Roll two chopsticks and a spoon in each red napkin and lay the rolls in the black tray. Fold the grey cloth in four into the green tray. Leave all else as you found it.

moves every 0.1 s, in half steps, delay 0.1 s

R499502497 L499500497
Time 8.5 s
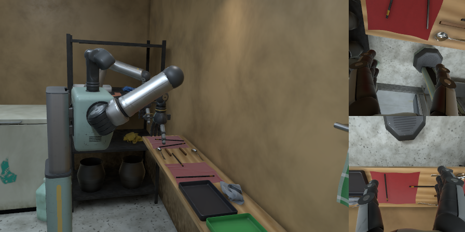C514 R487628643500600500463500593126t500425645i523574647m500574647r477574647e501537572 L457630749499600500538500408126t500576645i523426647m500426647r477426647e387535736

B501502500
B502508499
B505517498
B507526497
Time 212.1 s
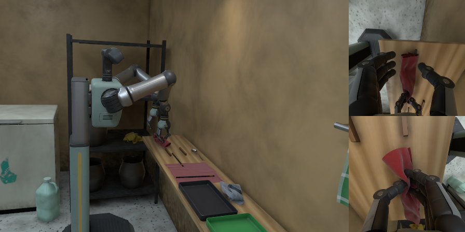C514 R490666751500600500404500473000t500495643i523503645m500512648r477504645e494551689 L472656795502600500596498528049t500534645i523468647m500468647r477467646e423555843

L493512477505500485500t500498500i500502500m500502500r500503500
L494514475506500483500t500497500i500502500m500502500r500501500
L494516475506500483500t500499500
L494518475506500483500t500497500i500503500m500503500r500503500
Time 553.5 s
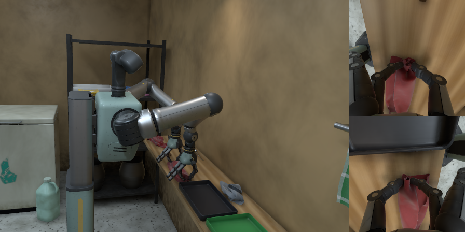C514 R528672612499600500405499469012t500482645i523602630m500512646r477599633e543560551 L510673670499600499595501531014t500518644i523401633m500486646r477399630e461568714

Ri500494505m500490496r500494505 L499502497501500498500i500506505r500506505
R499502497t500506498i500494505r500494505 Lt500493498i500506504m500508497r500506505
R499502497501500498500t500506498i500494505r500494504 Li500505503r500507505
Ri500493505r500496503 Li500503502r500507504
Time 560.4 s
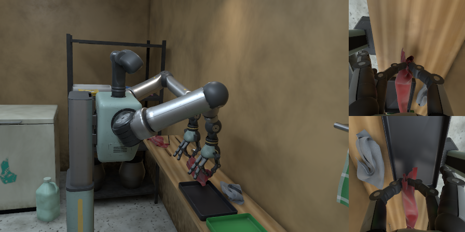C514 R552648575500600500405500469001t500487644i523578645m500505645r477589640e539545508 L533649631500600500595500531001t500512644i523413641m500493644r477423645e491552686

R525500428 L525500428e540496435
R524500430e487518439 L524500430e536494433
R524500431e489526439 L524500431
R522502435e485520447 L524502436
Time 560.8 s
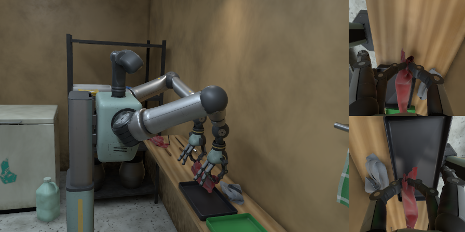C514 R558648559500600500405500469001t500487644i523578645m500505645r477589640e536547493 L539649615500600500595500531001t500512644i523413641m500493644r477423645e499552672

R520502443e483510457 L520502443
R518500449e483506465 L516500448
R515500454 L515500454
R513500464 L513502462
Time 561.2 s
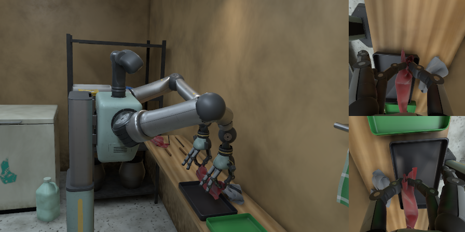C514 R564648545500600500405500469001t500487644i523578645m500505645r477589640e533551483 L544649601500600500595500531001t500512644i523413641m500493644r477423645e505552660

R510502469 L512504470
R508508477 L508508477
R507516481 L507514481
R504522486 L504520486
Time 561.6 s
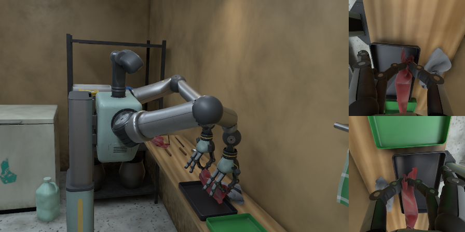C514 R567649538500600500405500469001t500487644i523578645m500505645r477589640e531553477 L548650593500600500595500531001t500512644i523413641m500493644r477423645e508554651

R502524492 L502524492
R499524497 L499528497
R497524501 L497526501
R497524501e509522500 L497524501
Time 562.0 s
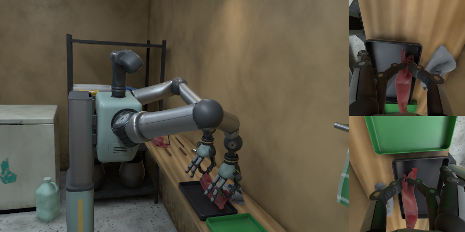C514 R568655536500600500405500469001t500487644i523578645m500505645r477589640e532556477 L548655592500600500595500531001t500512644i523413641m500493644r477423645e509558650

R497520501e508524497 L497522501
R497512501 L499512502
hold
hold
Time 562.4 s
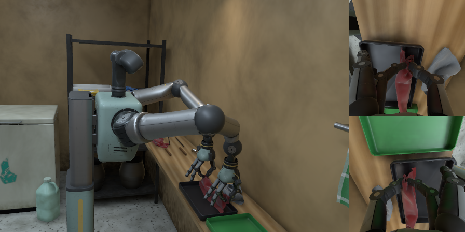C514 R568658536500600500405500469001t500487644i523578645m500505645r477589640e533559477 L549659592500600500595500531001t500512644i523413641m500493644r477423645e510560650

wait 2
L497502501
L496502503
R496500503 L496502505
hold
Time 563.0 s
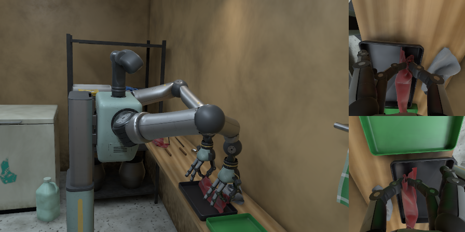C514 R568658536500600500405500469001t500487644i523578645m500505645r477589640e533559477 L548659592500600500595500531001t500512644i523413641m500493644r477423645e510560650

hold
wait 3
R496506500 L495506497
R493512497 L494512495
R490516493 L490518493
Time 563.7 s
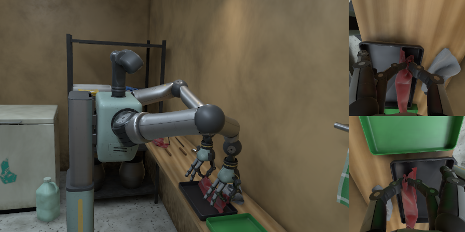C514 R567659536500600500405500469001t500487644i523578645m500505645r477589640e533560476 L548660592500600500595500531001t500512644i523413641m500493644r477423645e510560650

R488518492 L489518495
R485516495 L485516495
R482514496 L482512496
R479510497 L480512495
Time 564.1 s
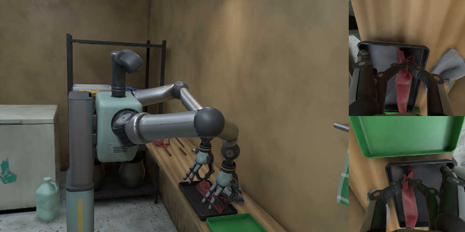C514 R565662534500600500405500469001t500487644i523578645m500505645r477589640e532562475 L546663590500600500595500531001t500512644i523413641m500493644r477423645e511562650

R478510496 L478512496
R478508494 L476510495
R478506494 L478506494
R478504496 L480506495
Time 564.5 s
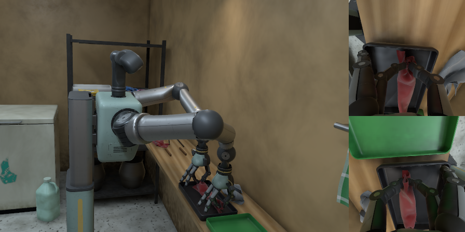C514 R561664533500600500405500469001t500487644i523578645m500505645r477589640e531563473 L542665589500600500595500531001t500512644i523413641m500493644r477423645e511563650

R478506496 L478506496
R480504495 L479504497
R484504497 L484504497
R489502499 L490504498
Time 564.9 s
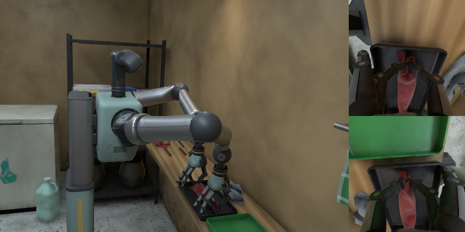C514 R557665532500600500405500469001t500487644i523578645m500505645r477589640e529564470 L538666588501600500595500531001t500512644i523413641m500493644r477423645e511564650

hold
hold
R494502499 L494502499
R490502498 L489502499
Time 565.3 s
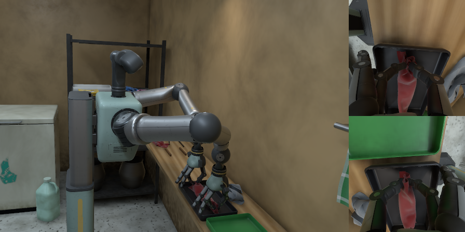C514 R556665531500600500405500469001t500487644i523578645m500505645r477589640e529564470 L537666587500600500595500531001t500512644i523413641m500493644r477422645e511564650

R486502496 L486502498
R484502497 L484504497
R483504499 L482504496
R484504497 L482504496
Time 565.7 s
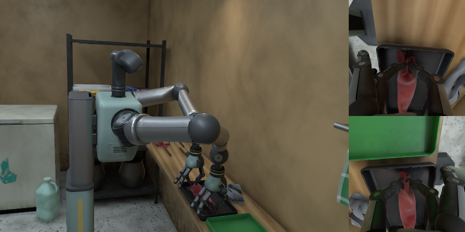C514 R553666530500600500405500469001t500487644i523578645m500505645r477589640e528565468 L534667587501600500595500531001t500512644i523413641m500493644r477422645e511565650

R482504496 L482504496
R480504495 L482506496
R482506496 L482508496e500498496
R486508498 L484510497
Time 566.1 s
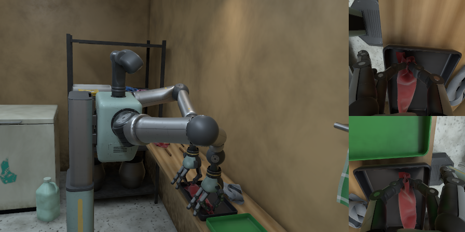C514 R550667529500600500405500469001t500487644i523578645m500505645r477589640e527566466 L531667585501600500595500531001t500512644i523413641m500493644r477422645e511565650

R489510499 L489510499
R493512501e502518496 L494512499
Re502516496
hold
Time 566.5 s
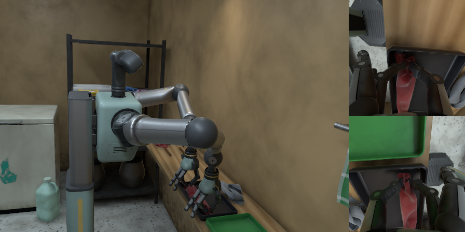C514 R548668529500600500405500469001t500487644i523578645m500505645r477589640e526568465 L529669585501600500595499531001t500512644i523413641m500493644r477422645e512566650

Rt500505498m500494497 L497504501
Rt500503499i500502499m500498499 Lt500494498m500507497
Ri500505498r500502498
Ri500506497m500497499r500503498 Lt500493498m500508497
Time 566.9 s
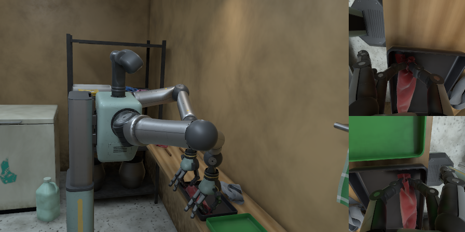C514 R548669529500600500405500469001t500487644i523578645m500506645r477589640e526569465 L529670585500600500595500531001t500512644i523413641m500493644r477422645e512566650

Ri500505497r500504497 Lm500509496
Ri500504498 Lt500493497
Lt500492497m500510496
Ri500502499
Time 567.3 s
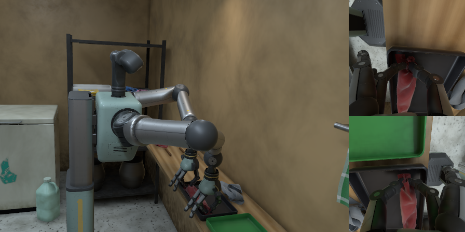C514 R548669529500600500405500469001t500487644i523585642m500506645r477590639e527569465 L529670585500600500595500531001t500512644i523413641m500493645r477422645e512566650

hold
hold
hold
hold
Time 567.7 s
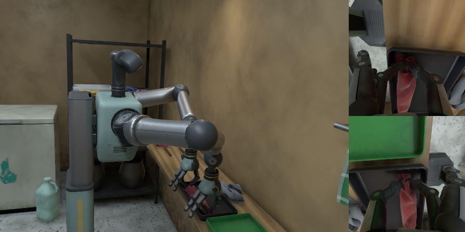C514 R548669529500600500405500469001t500487644i523586641m500506645r477590639e527569465 L529670585500600500595500531001t500512644i523413641m500493645r477422645e512566650

hold
hold
hold
hold
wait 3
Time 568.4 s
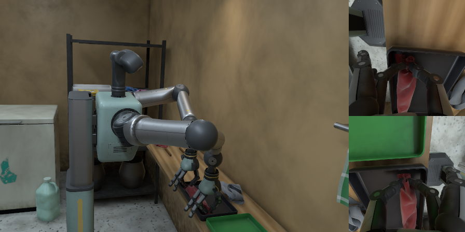C514 R548669529500600500405500469001t500487644i523586641m500506645r477590639e527569465 L529670585500600500595500531001t500512644i523413641m500493645r477422645e512566650

hold
hold
hold
hold
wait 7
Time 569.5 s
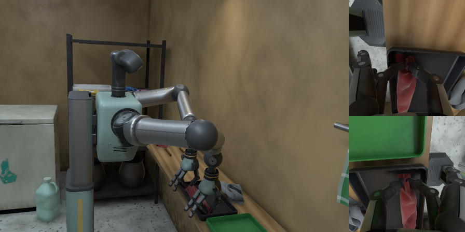C514 R548669529500600500405500469001t500487644i523586641m500506645r477590639e527569465 L529670585500600500595500531001t500512644i523413641m500493645r477422645e512566650

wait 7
Rr500504497 Lt500493497
Rt500502500i500503498m500498500 Lt500494498i500496497m500507497r500495498
Rt500500501i500510493m500502500r500504497 Lt500498500i500492494m500501500r500488494
Rt500497501i500513491m500507501r500510492 Lt500504500i500486489m500494501r500482490
Rt500496500i500512491m500508501r500508493 L499502502t500505501i500487490m500492502r500486491
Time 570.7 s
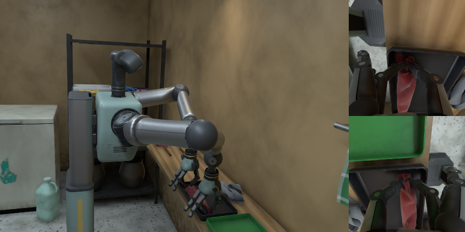C514 R548669529500600500405500469002t500487644i523589639m500507646r477591638e527569465 L529670585500600500595500531002t500512644i523412641m500493645r477417643e512566650

Rt500496500i500508494 Lt500505500i500489491m500492501r500487490
Rt500498500i500505496r500504497 Li500494495m500496501r500491493
Ri500502498 L497500501t500501500i500493494m500499500
Rt500499500m500501500 Lt500502500i500496496m500498500
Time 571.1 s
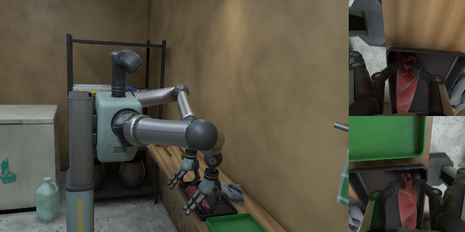C514 R548669529500600500405500469013t500484645i523603629m500515647r477597635e527569465 L529670585500600500595500531013t500516645i523402633m500486646r477398630e512566650

Rt500498500m500502500r500504497 Lt500502500i500496496m500497500
Rt500499500i500503497m500501500r500504496 Li500498498
R500500500t500496500m500504500 Lt500504500m500494501
Ri500504496 Lt500503500m500494501
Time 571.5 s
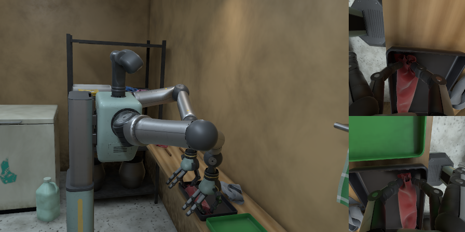C514 R548669529500600500405500469016t500483645i523599632m500516647r477601631e526569465 L529670585500600500595500531016t500518645i523397629m500484646r477397629e512566650

Ri500504496 Lm500494501
Rm500501500
Rt500497500m500503500 Lt500503500m500494500
hold
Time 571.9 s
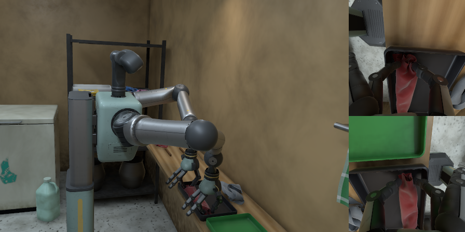C514 R548669529500600500405500469022t500479645i523600632m500519647r477602629e526569465 L529670585500600500595500531024t500521645i523397629m500479647r477397629e512566650

L499500502
Lt500502500m500496500
Rt500497500m500502500 Lt500503500m500496500
Rm500502500 Lm500501500
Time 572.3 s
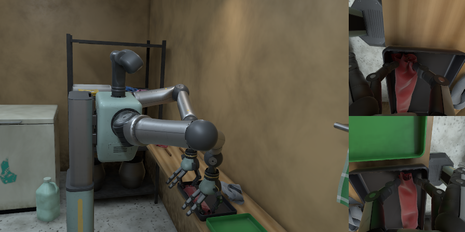C514 R548669529500600500405500469027t500477645i523600632m500522647r477602629e526569465 L529670585500600500595500531031t500523645i523397629m500475647r477397629e512566650

Lm500501500
Lt500503500m500499500
Rt500497500m500504500 Lm500499500
hold
Rm500504500
R497500501m500503500 L497500501
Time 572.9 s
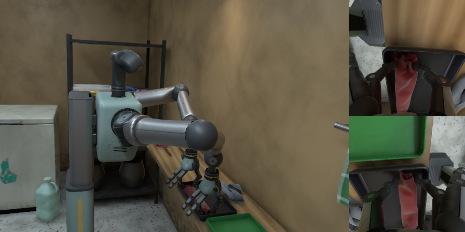C514 R548669529500600500405500469034t500473645i523600632m500525646r477602629e526569465 L529670585500600500595500531036t500527645i523397629m500474647r477397629e512566650

R497494501m500503500 L497496501
R497488501 L497488501
R496482503m500500501 L497482501
R498476504m500499500 L497476501
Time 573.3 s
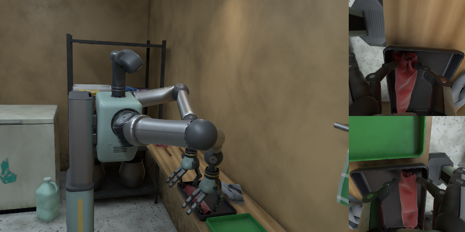C514 R548667529500600500405500469038t500472645i523600632m500528646r477602629e526569465 L529668585500600500595500531036t500527645i523397629m500474647r477397629e511565650

R501468503m500498500 L499468506
R503462504 L499462511
R503458508 L499458515
R506454510e497470507 L503456521
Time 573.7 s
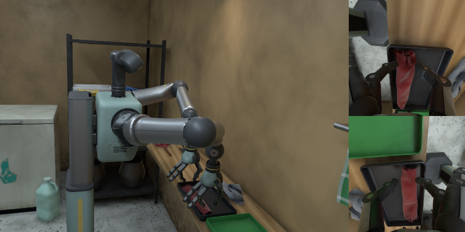C514 R549658530500600500405500469036t500472645i523600632m500526647r477602629e525565464 L529659587501600500595499531036t500528645i523397629m500474647r477397629e509559653

R508456511e498472508 L502458523
R506462510e499480506 L502462519502500501500
R504478506 L501478512
hold
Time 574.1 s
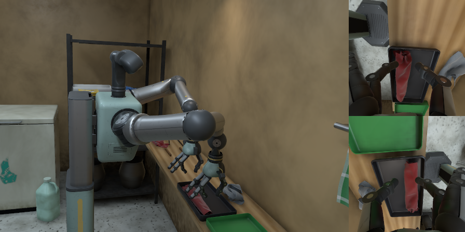C514 R551650531500600500405500469036t500472645i523600632m500526647r477602629e524561466 L530651590500600500595500531036t500528645i523397629m500474647r477397629e507554656

hold
L497502501
R497500501 L496502503t500499500m500501500
L496498518500496500500t500498499i500501501m500503499
L497494539498490499500t500499500m500501500e484484534
